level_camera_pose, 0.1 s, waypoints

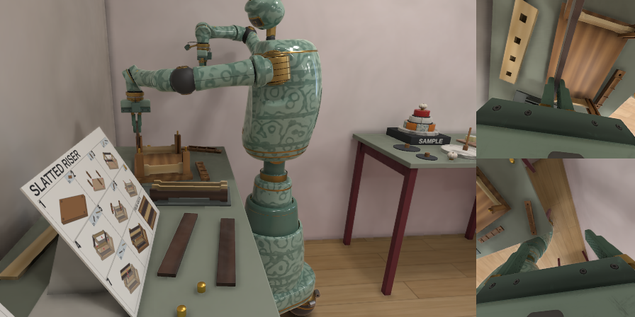R -179 113 1758, 0 100 1, 1 -1 100, 110. L -400 311 1305, 0 100 0, 96 0 29, 7. Base. Camera 485, 1 31 95, 100 -4 0
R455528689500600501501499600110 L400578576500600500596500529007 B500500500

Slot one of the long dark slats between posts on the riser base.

R455528689500600500500500600110 L400578576500600500596500529000
